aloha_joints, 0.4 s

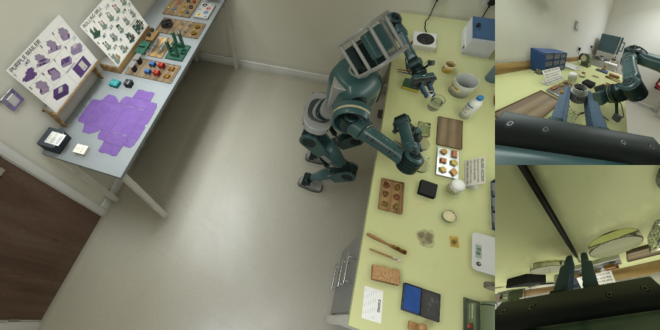R joints 95 35 -113 132 -140 96 122, 432 -155 818, 67 -24 -70, 34 94 0, 14. L joints 88 75 -99 135 -137 -6 -142, 401 85 975, 43 -90 -6, -90 -43 0, 24. Torso joints 264. Base. Camera -57 -1132 2184, -22 42 -88, 94 32 -8
[1.530, 1.304, -1.736, 2.357, -2.396, -0.101, -2.477, 0.22, 1.665, 0.605, -1.965, 2.312, -2.436, 1.683, 2.135, 0.12, 0.264, 0.000, 0.000, 0.000]

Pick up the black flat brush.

[1.530, 1.304, -1.737, 2.356, -2.396, -0.101, -2.477, 0.00, 1.659, 0.604, -1.967, 2.310, -2.443, 1.682, 2.135, 0.12, 0.264, 0.000, 0.000, 0.000]
